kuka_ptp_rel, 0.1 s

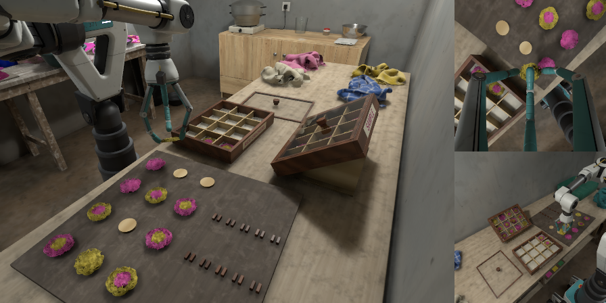R joints 116 27 -105 123 -84 82 76, 375 -38 94, 10 -10 -99, -95 -31 -7, 54, tips 0 -34 200, 32 18 200, 27 -15 166. Torso joints 267. Base. Camera 879 -474 472, -48 68 -56, 82 57 -1

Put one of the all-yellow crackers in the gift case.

PTP_REL {A1 0.82, A2 -5.72, A3 0.74, A4 -1.85, A5 0.64, A6 1.35, A7 3.60}
GRIP(38.8)
